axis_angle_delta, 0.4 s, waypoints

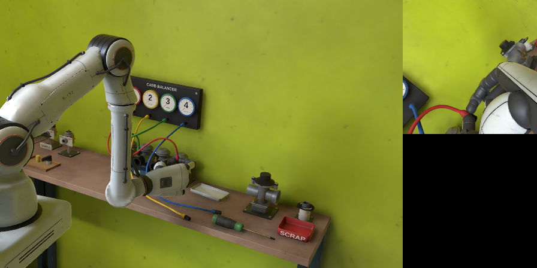R 651 -244 126, 99 15 -6, 16 -98 8, 0, tips 25 52 155, 27 77 157, 9 64 89, -14 61 80, -31 59 73. Base. Camera -766 -673 724, 92 23 -32, 27 -96 7

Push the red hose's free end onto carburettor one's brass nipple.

position: 3.1 1.5 -0.4; rotation: 0.50 -0.62 -0.60 9.9; thumb: 0.4 2.4 -1.3; index: 0.4 -2.3 -1.6; middle: 0.0 -0.1 0.1; ring: 0.0 0.0 0.0; little: 0.1 0.0 0.0
base: 0.0 0.0 0.0
